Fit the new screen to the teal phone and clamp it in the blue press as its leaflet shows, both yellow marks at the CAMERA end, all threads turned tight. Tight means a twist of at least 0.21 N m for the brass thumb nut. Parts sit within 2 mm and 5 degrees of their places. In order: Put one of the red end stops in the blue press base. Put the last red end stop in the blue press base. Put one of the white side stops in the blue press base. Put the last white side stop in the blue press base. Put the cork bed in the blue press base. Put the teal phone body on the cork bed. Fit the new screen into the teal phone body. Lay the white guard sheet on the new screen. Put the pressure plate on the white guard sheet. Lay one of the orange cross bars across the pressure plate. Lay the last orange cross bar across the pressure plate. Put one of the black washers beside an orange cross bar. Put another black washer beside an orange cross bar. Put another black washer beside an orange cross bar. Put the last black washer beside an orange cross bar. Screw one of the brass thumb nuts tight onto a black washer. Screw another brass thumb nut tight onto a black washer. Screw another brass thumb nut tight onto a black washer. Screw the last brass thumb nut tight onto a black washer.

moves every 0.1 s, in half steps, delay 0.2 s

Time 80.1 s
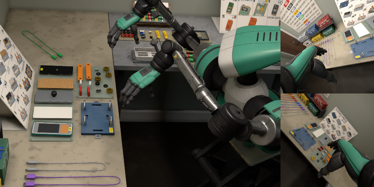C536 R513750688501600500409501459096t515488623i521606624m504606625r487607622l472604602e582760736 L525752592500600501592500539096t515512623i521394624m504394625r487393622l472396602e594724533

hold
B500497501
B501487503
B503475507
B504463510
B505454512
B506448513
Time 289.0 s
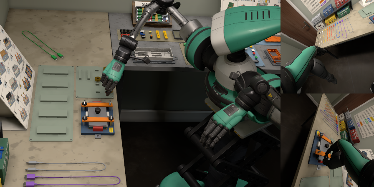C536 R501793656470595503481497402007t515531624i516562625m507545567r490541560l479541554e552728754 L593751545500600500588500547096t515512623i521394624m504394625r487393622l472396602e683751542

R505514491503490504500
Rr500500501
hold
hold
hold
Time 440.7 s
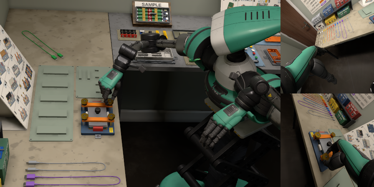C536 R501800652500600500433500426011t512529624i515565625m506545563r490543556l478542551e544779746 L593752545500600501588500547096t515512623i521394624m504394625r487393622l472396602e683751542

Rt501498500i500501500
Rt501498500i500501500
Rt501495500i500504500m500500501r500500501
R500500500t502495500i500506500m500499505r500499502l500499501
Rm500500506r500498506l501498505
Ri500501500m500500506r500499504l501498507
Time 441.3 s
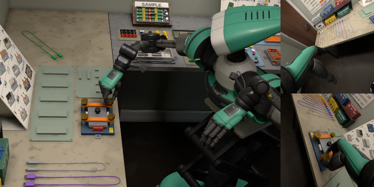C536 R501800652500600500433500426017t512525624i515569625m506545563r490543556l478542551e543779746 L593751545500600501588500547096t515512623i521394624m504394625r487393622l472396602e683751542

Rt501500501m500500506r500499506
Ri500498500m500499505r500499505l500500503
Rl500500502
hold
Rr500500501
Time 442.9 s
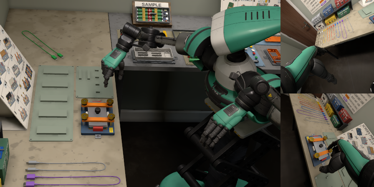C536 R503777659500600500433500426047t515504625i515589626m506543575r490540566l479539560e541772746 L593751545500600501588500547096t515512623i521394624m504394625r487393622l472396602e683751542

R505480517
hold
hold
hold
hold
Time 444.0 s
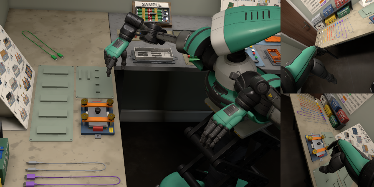C536 R505770665500600500433500426047t515504625i515589626m506543575r490540566l479539560e543769750 L593751545500600500588500547096t515512623i521394624m504394625r487393622l472396602e683751542

done
